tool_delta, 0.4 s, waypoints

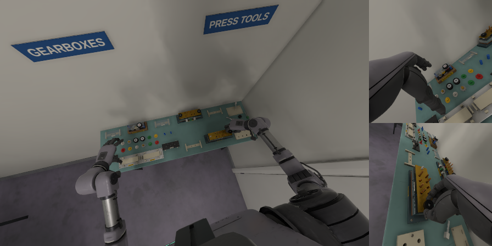R 326 850 267, 0 100 -1, -95 1 31, 21, tips 14 29 124, 22 66 125, 5 64 124, -11 41 64, -27 38 58. L -354 701 108, 1 97 23, 10 23 -97, 96, tips 15 12 123, 26 -105 124, 5 -106 125, -16 -106 122, -40 -102 103. Base. Camera 933, 0 93 36, 100 0 0

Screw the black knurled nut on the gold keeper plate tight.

R501502499499500597485t502516495i499488497m500493498r500500495l500500497 L500500500 B500500500
